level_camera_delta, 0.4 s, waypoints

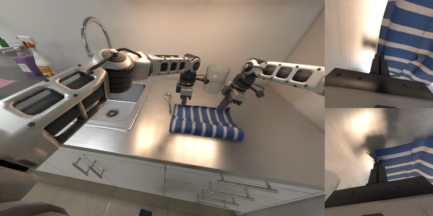R 289 352 406, -24 97 4, -16 0 -99, 2. L 110 354 438, 0 100 1, -16 1 -99, 2. Base. Camera 1278, 0 65 76, 100 0 0

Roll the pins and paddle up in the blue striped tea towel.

R496465475504501498498 L495462476504500499503 B500500500
